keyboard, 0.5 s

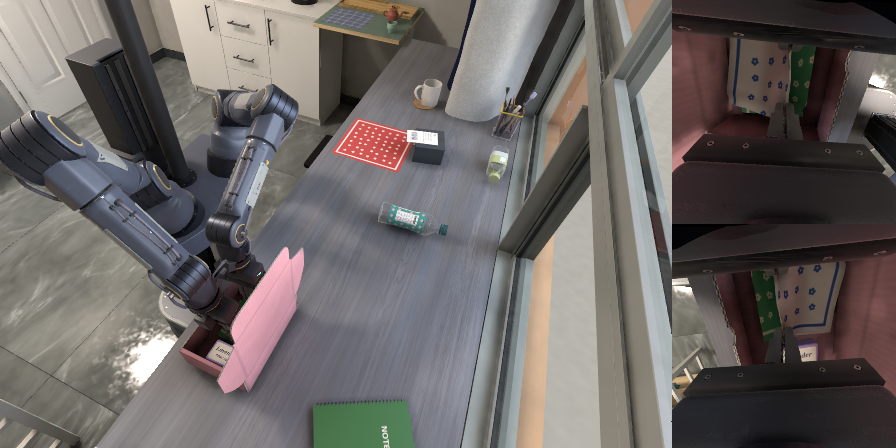R -225 837 405, 19 98 3, 90 -16 -40, 2. L -191 837 484, 10 98 -15, -91 16 39, 2. Base. Camera 891, 3 75 66, 100 -4 0

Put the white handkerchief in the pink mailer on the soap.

R> a14 f22 w6 i3 j6 z3 L> a15 f21 w6 i2 j6 x2
